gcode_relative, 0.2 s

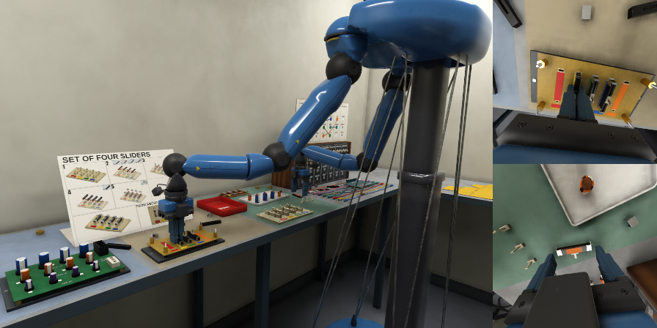R 479 -112 26, 0 0 -100, 98 -21 0, 77. L 320 702 36, 0 0 -100, 1 -100 0, 7. Base. Camera -473 1162 408, 72 -68 -15, -68 -73 2

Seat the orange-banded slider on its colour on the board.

T1 G91 G1 X-0.1 Y-0.9 Z-10.1
T2 G91 G1 X0.0 Y0.5 Z-4.0 A0.0 B0.0 C0.0 S0.4
